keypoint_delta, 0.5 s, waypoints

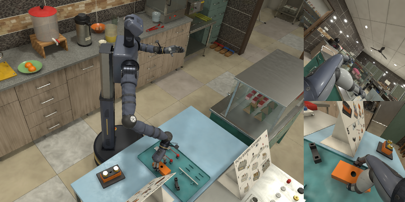R 198 1499 994, 21 95 -23, -73 0 -68, 50, tips 15 11 125, 24 76 125, 7 76 125, -9 41 58, -20 38 54. L 327 1138 1929, 51 -8 -86, -80 33 -50, 96, tips 15 12 123, 21 -106 124, 4 -106 125, -13 -107 122, -28 -104 102. Base. Camera 2308, 6 67 74, 100 -9 0

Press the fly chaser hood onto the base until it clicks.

R500459500490500490511500510t503537491i498481496m499481494r500500499l501500500 L500500500 B500500500
